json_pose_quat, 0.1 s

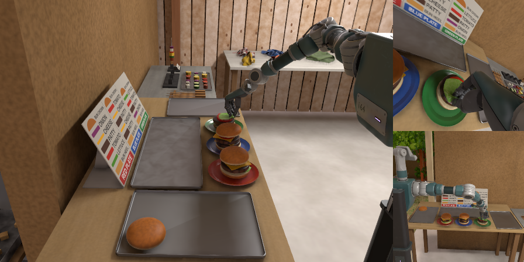R 342 -677 78, 0 0 -100, 92 -39 0, 0, tips 14 37 125, 22 50 126, 4 50 126, -12 47 122, -28 49 109. Base. Camera 505 677 639, 0 -90 -43, -100 -1 2
{"arm": {"position": [0.342, -0.677, 0.078], "rotation": [0.001, 0.834, 0.552, 0.001], "gripper": 0.000, "thumb": [0.014, 0.037, 0.125], "index": [0.022, 0.050, 0.126], "middle": [0.004, 0.050, 0.126], "ring": [-0.012, 0.047, 0.122], "little": [-0.028, 0.049, 0.109]}, "base": [0.000, 0.000, 0.000]}

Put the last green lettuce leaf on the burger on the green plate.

{"arm": {"position": [0.343, -0.675, 0.079], "rotation": [0.001, 0.834, 0.552, 0.000], "thumb": [0.016, 0.048, 0.122], "index": [0.021, 0.043, 0.123], "middle": [0.004, 0.046, 0.124]}}
